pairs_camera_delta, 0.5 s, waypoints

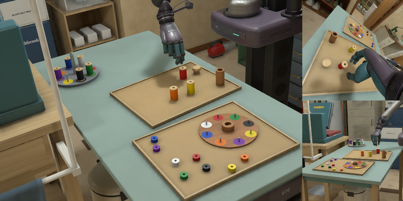R 99 -161 1487, 9 86 51, 24 48 -85, 36, tips 15 21 124, 23 72 125, 6 72 125, -10 40 66, -21 39 59. Base. Camera 1501, -10 -86 -51

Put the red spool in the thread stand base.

position x=+20 y=+15 z=+0 rotation rx=-0.2 ry=-0.5 rz=-0.5 grip=+1 thumb thumb_x=+0 thumb_y=+0 thumb_z=+0 index index_x=+0 index_y=+0 index_z=+0 middle middle_x=+0 middle_y=+0 middle_z=+0 ring ring_x=+0 ring_y=+0 ring_z=+0 little little_x=-1 little_y=+0 little_z=+0 | base forward=+0 left=+1 turn_left=+0.0
